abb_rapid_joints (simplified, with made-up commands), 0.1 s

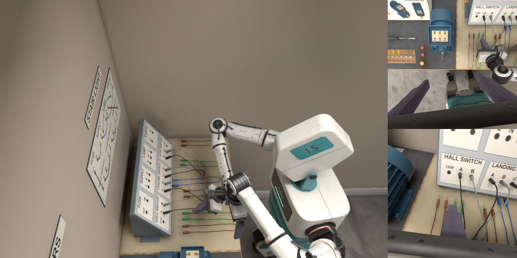R joints 88 36 -106 126 41 -85 104, 479 -135 919, 61 -7 -79, -12 -99 0, 0. L joints 138 23 -100 93 -45 98 -111, 365 75 1229, 0 0 -100, 0 -100 0, 128. Torso joints 388. Base. Camera 580 608 2427, -9 -64 -76, -99 17 -2
T_ROB_R: MoveAbsJ [87.6,36.0,-106.2,126.0,40.6,-84.8,104.4], v10, fine, tool0;
T_ROB_R: g_MoveTo 0.0;
T_ROB_L: MoveAbsJ [138.4,23.1,-99.6,92.6,-45.3,98.5,-110.8], v10, fine, tool0;
T_ROB_L: g_MoveTo 128.0;
Set_torso [388.3];
Set_base [0.0,0.0,0.0];

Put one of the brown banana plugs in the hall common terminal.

T_ROB_R: MoveAbsJ [83.5,31.1,-107.9,122.1,34.7,-85.3,107.7], v300, fine, tool0;
T_ROB_L: MoveAbsJ [138.4,23.0,-99.6,92.6,-45.3,98.4,-110.8], v10, fine, tool0;
Set_base [0.2,-0.1,0.0];
